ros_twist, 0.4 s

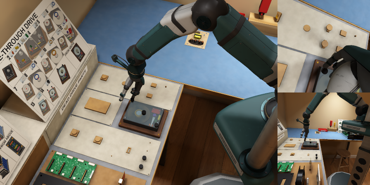R 443 398 86, -28 54 -80, 38 -70 -60, 49, tips 15 3 124, 16 90 125, 6 44 74. Base. Camera -340 606 1145, 59 -19 -79, -31 -95 0

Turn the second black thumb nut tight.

twist: {linear: {x: 0.042, y: -0.001, z: 0.000}, angular: {x: -0.01, y: 0.00, z: -2.07}}
gripper: {position: 0.045}
thumb: {thumb_x: 0.000, thumb_y: 0.000, thumb_z: 0.000}
index: {index_x: 0.000, index_y: 0.000, index_z: 0.000}
middle: {middle_x: 0.000, middle_y: 0.000, middle_z: 0.000}
cmd_vel: {linear: {x: 0.000, y: 0.000}, angular: {z: 0.000}}
